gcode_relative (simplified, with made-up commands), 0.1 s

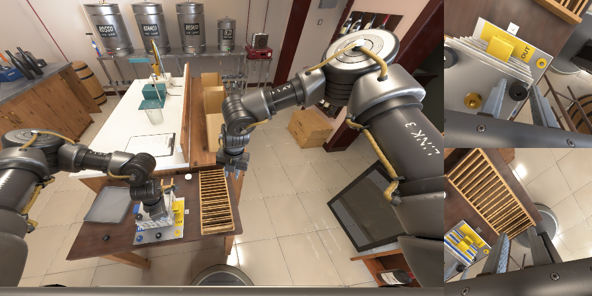R 465 -37 1122, 0 0 -100, -26 -97 0, 30. L 373 248 969, 0 0 -100, -93 -38 0, 36. Base. Head 0 46. Camera 131 0 1617, 70 0 -72, 0 -100 0

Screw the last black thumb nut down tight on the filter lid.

T2 G91 G1 X-0.4 Y0.2 Z0.6 A0.0 B-0.1 C11.0 S0.4
